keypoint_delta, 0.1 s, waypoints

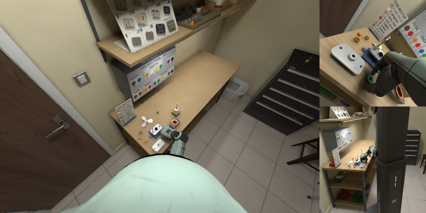R 58 958 430, 11 98 18, -74 -4 67, 17, tips 19 31 149, 21 82 150, 8 53 77, -13 52 67. Base. Head 5 52. Camera 978, 0 79 62, 100 0 0

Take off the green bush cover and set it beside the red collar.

R500494500503499497497499503t501497500i500501500m500500500r500500500 B499500500 E501500
